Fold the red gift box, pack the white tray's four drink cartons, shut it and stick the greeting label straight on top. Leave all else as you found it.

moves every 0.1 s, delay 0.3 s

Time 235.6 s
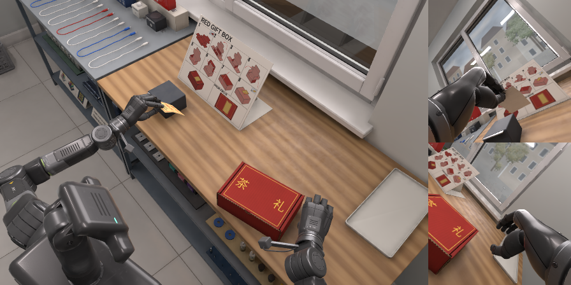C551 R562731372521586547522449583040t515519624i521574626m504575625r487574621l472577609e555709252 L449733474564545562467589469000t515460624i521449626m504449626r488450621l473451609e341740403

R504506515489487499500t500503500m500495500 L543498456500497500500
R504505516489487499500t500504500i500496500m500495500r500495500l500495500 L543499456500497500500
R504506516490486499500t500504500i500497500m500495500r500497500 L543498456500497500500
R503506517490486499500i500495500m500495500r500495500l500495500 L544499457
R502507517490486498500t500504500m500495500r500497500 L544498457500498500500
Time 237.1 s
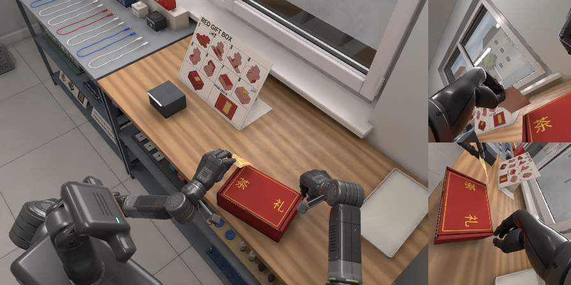C551 R566742393507599508462496592002t515536624i521553626m504554625r487554622l472554610e559712295 L510732416554546570472589464000t515460624i521449626m504449626r488450621l473451609e408766395

Rt500505498i499497498m500498499 L535498466e543474495
Rt501507497i499495498m500498499 L519498482500499500500e524483498
Rt501507497
Rt501503499i500497499m500499500
hold
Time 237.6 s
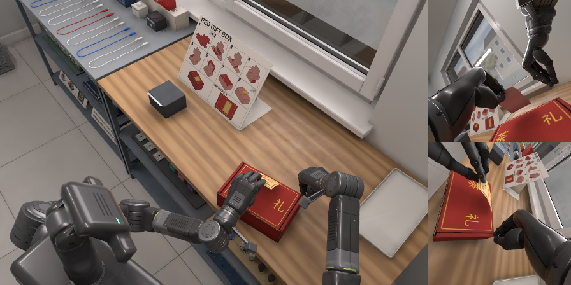C551 R566744395508600504457500590000t515541624i521551626m504550625r487551622l472553609e559712300 L532732396551545573474589463000t515460624i521449626m504449626r488450621l473451609e434759385

hold
Li499509496r500499500
hold
R499498499 L499499500
hold
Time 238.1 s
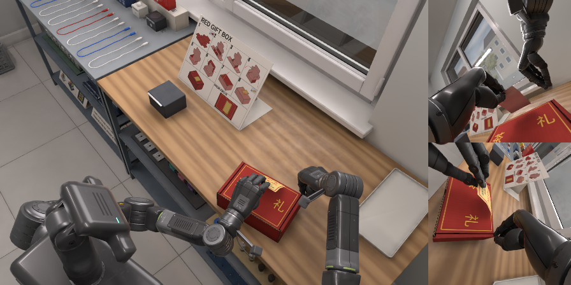C551 R566743395508600504457500590000t515541624i521551626m504549625r487551622l472553609e559712300 L533732396551545573474589463000t515460624i521449626m504449626r488450621l473451609e434758385

hold
R498498500
hold
L499500500
L501505501501497501500e505495503
L503511502501495502500e508491504
L502514502e507490506
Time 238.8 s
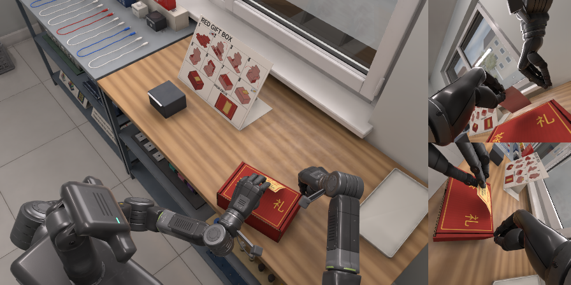C551 R566743395508600504457500590000t515541624i521551626m504549625r487551622l472553609e559712299 L533732396551545573474589463000t515460624i522449625m504449626r488449621l473451609e434758385

R497499501 L500515501e502494505
R486501508 L497515498e500495507
R473504517 L495516495500500500500e500495507
R465507523 L493517492e501494507
R465510522 L492518491e501494506
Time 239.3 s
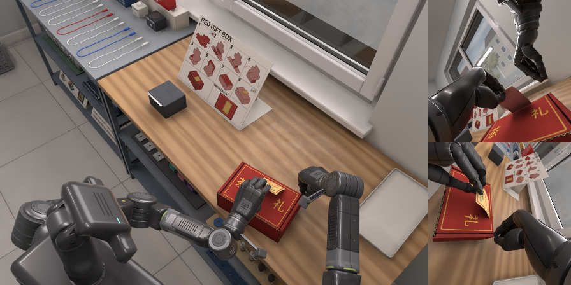C551 R564744396508600504457500591000t515541624i521551626m504549625r487551622l472553609e559712300 L534739396547546576474589462000t515460624i522449625m504449626r488449621l473451609e436755388

R469512517 L492518491e501495505
R474514512 L493518492e500499501
R481515507 L495517494
R487516504 L496515496
R493515502 L497508498
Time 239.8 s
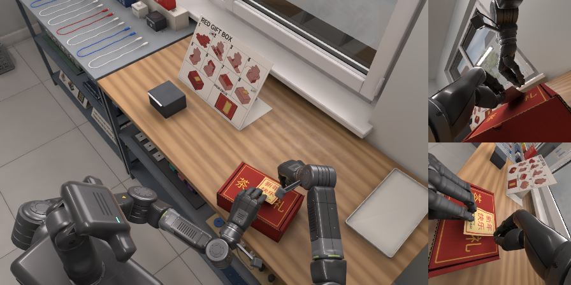C551 R551748404508600504457500590000t515541624i521551626m504549625r487551622l472553609e557714306 L531747393547545576474589463000t515460624i522449625m504449626r488449621l473451609e436753391

R496514501
R498509499
Rt501507498i500497499m500499499
Rt502512496i499495498m500498498 Lt503487495
Rt502515495i499493497m500497498
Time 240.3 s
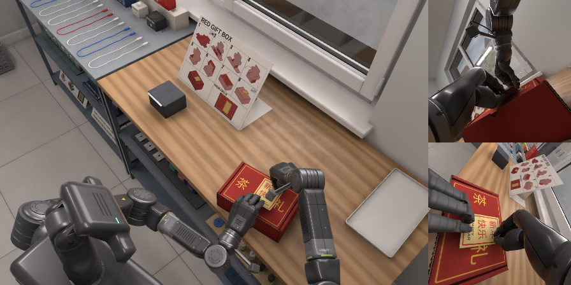C551 R547754406508600505458499591000t514540624i521549625m504549625r487551622l472553609e556717307 L530752392547545576474589463000t515460624i522449625m504449626r488449621l473451609e435755390

hold
R500508499 Lt501494498i499505498m500503499
Rt503513495m501498499 L500497500t499500500i500501500m500501500
L500496501499500500500t500501500i500499500m500499500r500499500l500499500
L501495502498500501500t500501500i500498500m500498500r500498500l500498500
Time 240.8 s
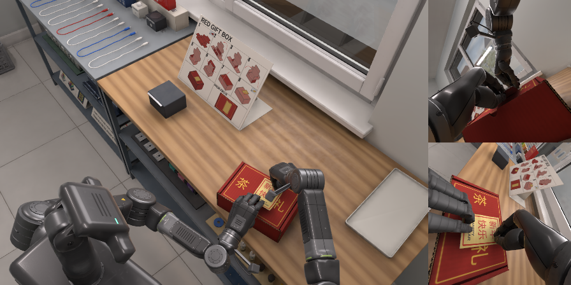C551 R546754406508600505457499590000t514542624i520549625m504549624r487551622l472553609e556717307 L530752392547546576474589463000t516460624i522449625m504449626r488449621l473451609e435755390

L501495503497500502500t500499500i500499500m500499500r500499500l500499500
L501495503496500503500t500501500i500499500m500499500r500499500l500499500
L501495503493500504500t500505500i500495500m500495500r500495500l500495500
L501496503489500506500t500512500i500489500m500489500r500491500l500486500e505494503
Re501499498 L502496504486500509500t500507500i500494500m500495500r500495501l500493500e508488506
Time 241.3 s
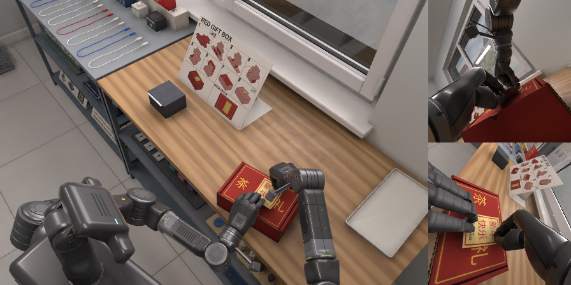C551 R546754406508600505457499590000t514542624i521549625m504549624r487551622l472553609e556717307 L531751392546548574473587460000t515461624i522447626m504447626r488448620l473450609e435754390

L502497504485500510500t500509500i500493500m500494500r500493501l499490500e510483509
L502498504485500510500t500506500r499495501l500494500e509484507
L501499504485500510500t500506500i499497500l500494500e508486506
L501498504484500510500m500498500r500497500e508485506
L501498503484500510500e507490501
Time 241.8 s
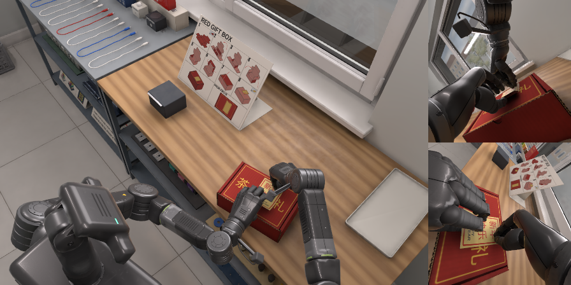C551 R546754406508600505457499590000t514542624i521549625m504549624r487551622l472553609e556716307 L532750393538569561462572442021t515473624i522437626m504437626r488438621l472436609e438749393

L501498503485500509500i500499500r500499500l500499500e506503489
L500499501485500509500e506515477
L498500498488500508500t499500500e505516477
L495499493t500499500m500500499
L492499490498500501500t500496500
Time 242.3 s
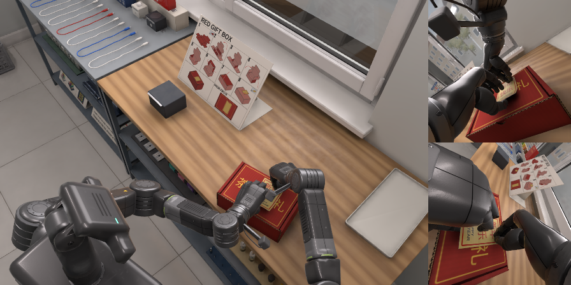C551 R546754406507600505457499590000t514542624i521549625m504549624r487551622l472553609e556716307 L532751394527586544453551428025t515476624i521436626m504436626r488435622l472433609e441746393

L489497486t500495500e500501499
L487494482e501499499
L485488478e504497498
L487487480e505496497
hold
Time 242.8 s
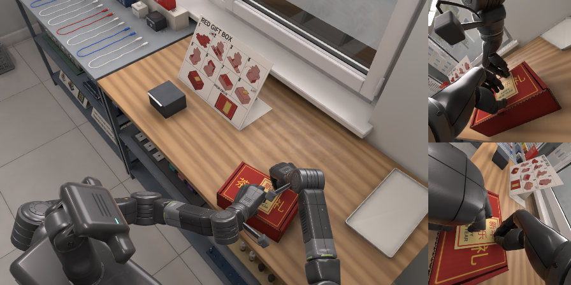C551 R546754406507600505457499590000t514542624i521549625m504549624r487551622l472553609e556716307 L528750388523591536450542424021t515472624i521435626m504436625r487435622l472433609e442750387

L497497497
hold
hold
R500501499 L490494507502500499500t500503500i500497500m500497500r500497500l500497500
R498494497499499499500 L481489513504500498500e488499517
R490492492 L474485518505500496500t500505500i500495500m500495500r500495500l500495500e483498524
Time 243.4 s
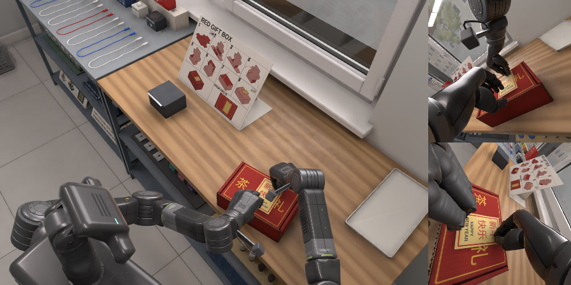C551 R546754406507600505457499590000t514542624i521549625m504549624r487551622l472553609e556716307 L525747383523590536450543424020t515471624i521435626m504436625r487435622l472433609e443749386

R482492487 L474485516505501496500t500503500i500498500m500497500r500498500l500498500e482496525
R478495484500500500500 L473485515505501496500t500505500i500495500m500495500r500495500l500495500
R481499485 L474485515506500496500t500502500i500498500m500498500r500498500l500498500e480503516
R488507491 L474486516506500496500t500506500i500494500m500494500r500494500l500494500e480510509
R495515497 L475487517505500497500t500503500i500498500m500498500r500498500l500498500e479514504
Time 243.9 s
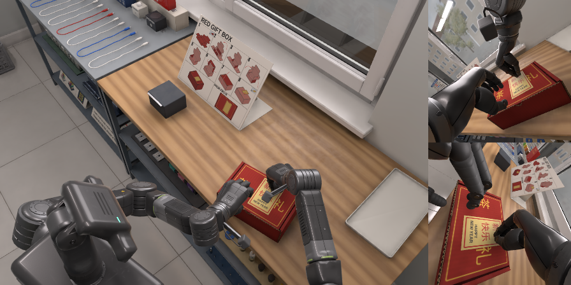C551 R543752403508600504457500590000t514542624i521550625m504549624r487551622l472553609e557716305 L517742389527587542452549428030t515476624i521431626m504431625r487430622l472428609e437749394

R498513500 L474487517505500497500t500507500i500494500m500494500r500494500l500494500e478515503
Rt501504498i500498499m500499500 L475485517505500496500t500502500i500498500m500498500r500498500l500498500e478515501
L475486517506501496500t500506500i500494500m500494500r500494500l500494500e477516501
R499506499t503510496i500495498m500498499 L475486518506501496500t500502500i500498500m500498500r500498500l500498500e477515501
R499499499t503514496i500494498 L474486517506500496500t500507500i500493500m500493500r500493500l501495500e477509505
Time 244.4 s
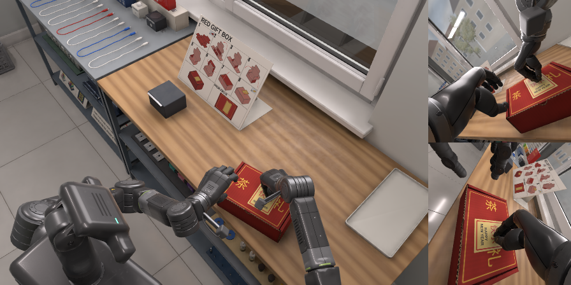C551 R539754400508600505457499590000t514542624i521549625m504549624r487551622l472553609e557717302 L505735397532581549455558433044t515482624i521424626m504424625r487423622l472421610e427753398

R498493497m500498499 L474486517505500496500t501502500i500498500m500498500r500498500l500498500
R492491490 L474486517505500496500t501507500i500494500m500494500r500493500l500494499
R486491482 L476486515505500496500i500495500m500495500e476503508
R484495479i498492497 L483490510504500497500m500496500l500496500e484504503
R486499481 Lt500502500e493504499
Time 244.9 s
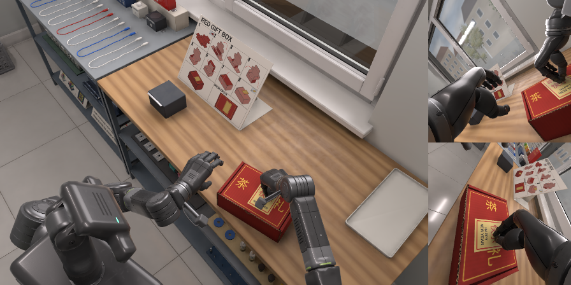C551 R539753400508600504457500590000t514543624i522551625m504549625r487551622l472553609e557717302 L494729405538574555458567439055t515488624i521418626m504418625r487417622l472416610e416758400

R492507489t502510496
R496514495i499492497
R499513499t502503499i500496499m500499500
Rt501501499i500498499m500500499
R499506499m500500499
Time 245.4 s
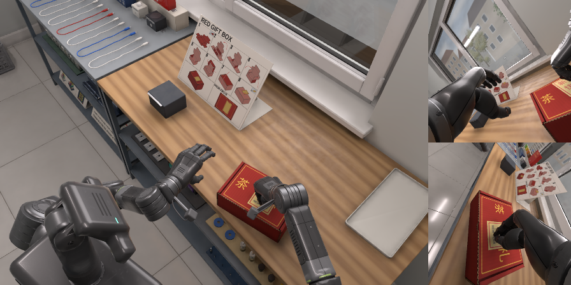C551 R533753392508600504457500590000t514543624i521551626m504550625r487551622l472553609e559716295 L488726409540571558460571442065t515493624i521413626m504413625r487413622l472411609e410759402

R499505499t502507497i500497498m500499499 L499499500
R499498499t503513495i500494497m500497499
R499490499i499494497 L499499500
R499480500t503513496
R500473499i499498499
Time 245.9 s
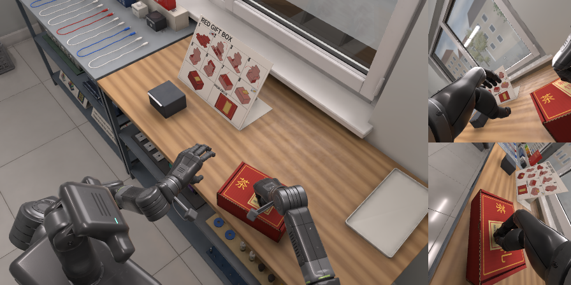C551 R533754392508600505457499590000t513542623i521548625m504550624r487551622l472553609e559717295 L488726409540571558460571442065t515493624i521413626m504413625r487413622l472411609e410759402

R503473494502503501500t503508498i500500499m500501500r500503500l500503500
R508476489503506502500t503498500i500502499m500508501r500508500l499507500
R512479485504508503500t502491501i500508500m500508501l500508500
R513481485504508503500t502498501i500504500m500503501r500501500l501501500
R513482485505508503500t501495501i500509501m500504500r500503500l501504500
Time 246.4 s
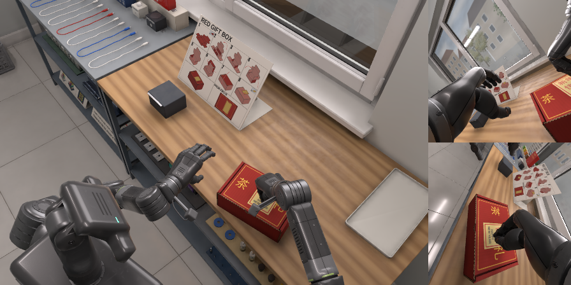C551 R535744390507600506460497592000t513542624i521550625m504552625r487554622l472556609e560714293 L488726409540571558460571442065t515493624i521413626m504413625r487413622l472411609e410759402

R512484486504508503500t500498500i500505501r500502500l501502500
R512485485504508503500t500492500i500509500m500508500r500508500l500507500e501493476
R512487486504508503500t500499500i500501500m500501500r500501500l500501500
R512488485505508502500t500495500i500505500m500505500r500505500l500505500
R512489486505508502500t500499500i500501500m500501500r500501500l500501500
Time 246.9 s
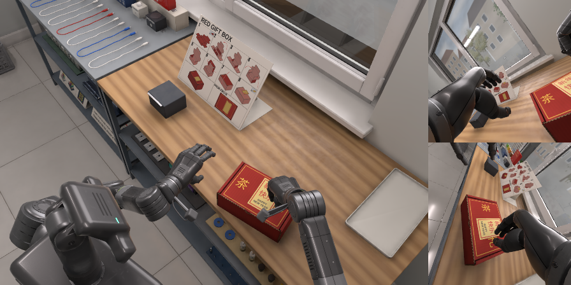C551 R541737384503599511472490595009t515535625i521559626m504559625r487559622l473562610e560712284 L488726409540571558460571442065t515493624i521413626m504413625r487413622l472411609e410759402

R513490485505508502500t500493500i500507500m500507500r500507500l500507500
R513491486505508502500t500499500i500501500m500501500r500501500l500501500
R513492486505508502500t500494500i500506500m500506500r500505500l500506500
R513492486505508501500t500499500i500501500m500501500r500501500l500501500
R512492486505508501500t500493500i500507500m500506500r500506500l500506500
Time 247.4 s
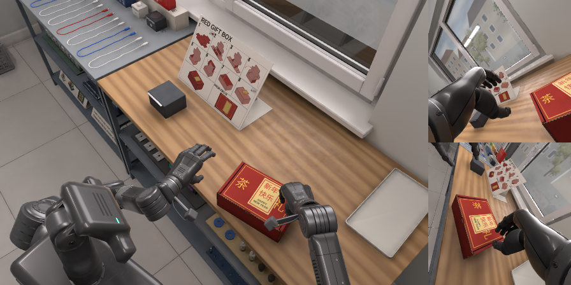C551 R548732377501598520486480597023t515528625i521566626m504566625r487567622l472569610e560709270 L488726409540571558460571442065t515493624i521413626m504413625r487413622l472411609e410759402

R512493486505508501500t501499500i500501500m500501500r500501500l500501500
R512494486505508502500t501494500i500506500m501506500r500506500l500506500
R513495486505507501500t500499500i500501500m501501500r500501500l500501500
R513496487505508501500t500493500i500506500m500506500r500506500l500506499
R512497488505507501500t500491500i500508500m500508500r500508500l500508499
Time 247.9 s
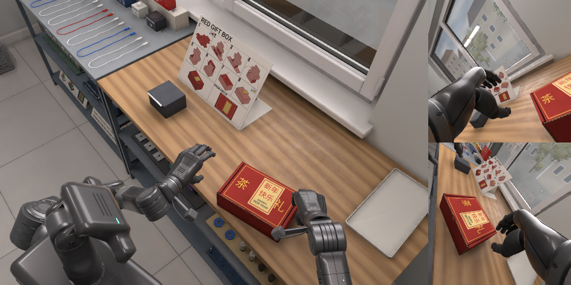C551 R554729372502596527498473596031t515524625i521570626m504570626r487570622l472573610e558708261 L488726409540571558460571442065t515493624i521413626m504413625r487413622l472411609e410759402

R507498492504505501500
R502499496502502500500
hold
hold
R499499500
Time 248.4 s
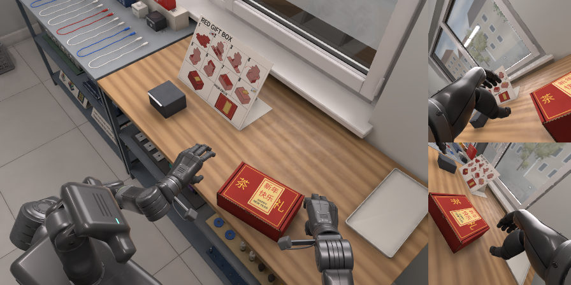C551 R560728367503594534509466593052t515513625i521580626m504580626r487580622l472583609e555706251 L488726409540571558460571442065t515493624i521413626m504413625r487413622l472411609e410759402

hold
hold
hold
hold
hold
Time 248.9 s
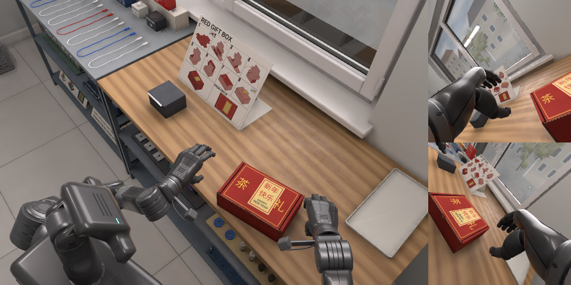C551 R560728367503594534509466594052t515513625i521580626m504580626r487581622l472583609e555706251 L488726409540571558460571442065t515493624i521413626m504413625r487413622l472411609e410760402

hold
hold
hold
hold
hold
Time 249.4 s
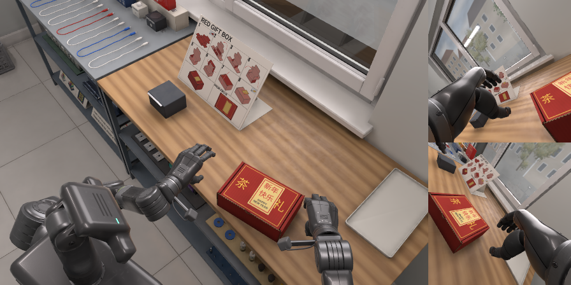C551 R560728367503594534509466594052t515513625i521580626m504580626r487581622l472583609e555706251 L488726409540571558460571442065t515493624i521413626m504413625r487413622l472411609e410759402

done
